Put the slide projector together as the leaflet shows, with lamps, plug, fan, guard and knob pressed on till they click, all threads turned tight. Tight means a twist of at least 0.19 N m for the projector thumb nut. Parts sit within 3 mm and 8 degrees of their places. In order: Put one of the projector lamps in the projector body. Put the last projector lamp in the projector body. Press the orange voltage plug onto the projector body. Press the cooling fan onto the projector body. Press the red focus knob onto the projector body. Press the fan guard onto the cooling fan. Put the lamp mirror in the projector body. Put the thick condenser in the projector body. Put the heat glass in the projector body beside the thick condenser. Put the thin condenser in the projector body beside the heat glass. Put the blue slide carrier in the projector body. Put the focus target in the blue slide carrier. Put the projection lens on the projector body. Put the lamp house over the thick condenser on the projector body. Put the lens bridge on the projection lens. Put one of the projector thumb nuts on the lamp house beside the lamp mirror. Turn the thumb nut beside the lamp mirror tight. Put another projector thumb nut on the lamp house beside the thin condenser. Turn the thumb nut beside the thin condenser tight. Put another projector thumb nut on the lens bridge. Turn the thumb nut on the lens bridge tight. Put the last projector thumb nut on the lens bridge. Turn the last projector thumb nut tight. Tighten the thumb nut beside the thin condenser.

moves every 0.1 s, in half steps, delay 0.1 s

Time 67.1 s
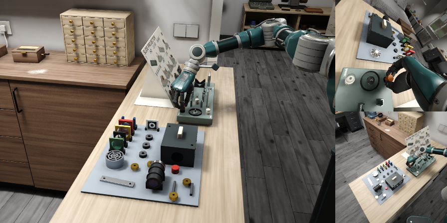C530 R523660540500600500438500422017t516530624i524559626m505563626r490543556l478542551e613587561

Rt500498500i500503500m500503500
Rt499493500i500510500m500507500r500500503l500499503
Rt499494500i500510500m500505500r500499503
Rt500496500i500507500m501503500r500498507l501498506
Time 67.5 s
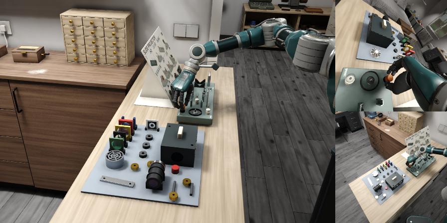C530 R523660540500600500438500422030t515524624i523569625m505569625r490542558l478541553e613587561

R501502498i500502500r500499504l500499503
Rr500499503
Rt500501500r500500502l500500502
hold
Rr500500502
R501488496500502500500t500494500i500506500m500506500r500500502l501500502
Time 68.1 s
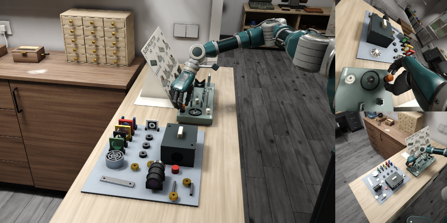C530 R523661541500600500438500422030t515524624i524570625m506569625r490541564l478540558e613587561

R499470494t500488500i500512500m500512500r500500502
R490456480500508500500t500486500i500513500m500513500
R476450459500518500500
R465462440500526500500
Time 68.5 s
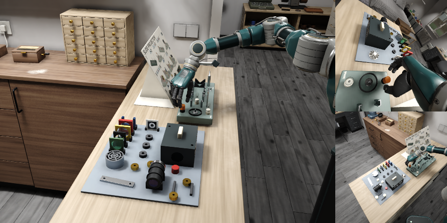C530 R521654538500600500434500425054t515513624i524581625m506581625r490541565l479539559e613583561

R463486429500532500500t500499500e466470499
R478506423500536500500e465462496
R506514424500536500500e478450496
R529520429500534500500e482450494
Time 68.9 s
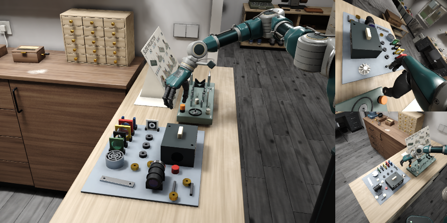C530 R516653522501600501416501445058t515510624i524583625m506583625r490541566l479539559e607574561

R544524436499532502500e491466496
R545532444497526500500e504512501
R532538462497518500500
R519540479500510500500
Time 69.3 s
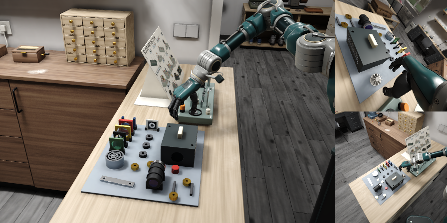C530 R524659511500600500407500462058t515510624i524583625m506583625r490541566l479539559e607574561

R509532489
R502520494500502500500
hold
R501504498
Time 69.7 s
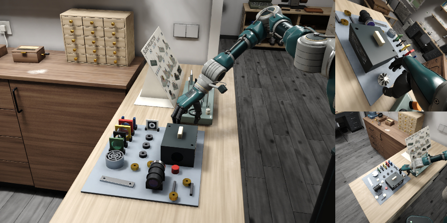C530 R525664509500600500407500464058t515510624i524583625m506583625r490541566l479539559e607577561

hold
R501500498
hold
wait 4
R500512497
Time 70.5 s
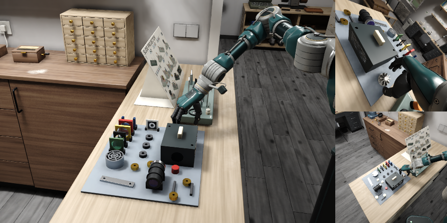C530 R525664510500600500407500464058t515510624i524583625m506583625r490541566l479539559e607577561

R498524496
R498530496
R498528496
R501520496
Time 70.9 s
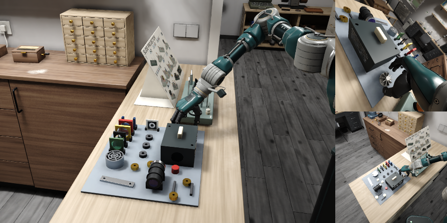C530 R524670509500600500407500464058t515510624i524583625m506583625r490541566l479539559e604580561

R502512497
hold
R501502498
hold
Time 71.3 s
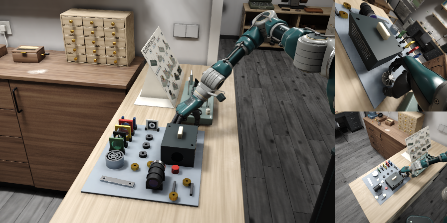C530 R524672509500600500407500464058t515510624i524583625m506583625r490541566l479539559e604581561

Rt500506500i500495500m500495500
hold
Ri500495500m500495500
Rt500504500i500495500m500495500
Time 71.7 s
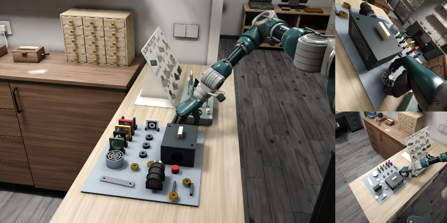C530 R524672509500600500407500464048t515516624i524578625m506578625r490541566l479539559e604581561

Rt500504500i500495500m500495500
Ri500495500m500495500
Rt500503500i500495500m500495500
Rt500503500i500495500m500495500
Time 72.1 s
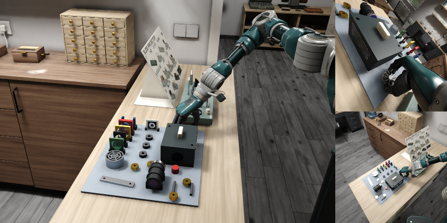C530 R524672509500600500407500464038t515519624i524572625m506572625r490541566l479539559e604581561

Rt500503500i500495500m500495500
Rt500499500i500498500m500499500
Rt500510498i500495499m500495498r500500499
Rt501520495i499491497m499490496r500500497l500500497
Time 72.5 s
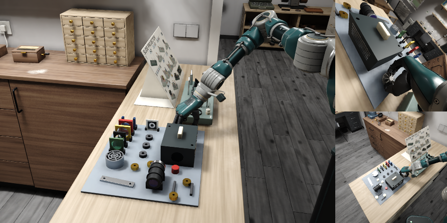C530 R524672509500600500407500464034t515521624i524569625m506569625r490541565l479539559e604581561

Rt502530491i498486496m499486494
Rm499488496r500500497
Rt503526492i499486497m500488496r500500497l501501498
Rt504526491i499485496l501501498
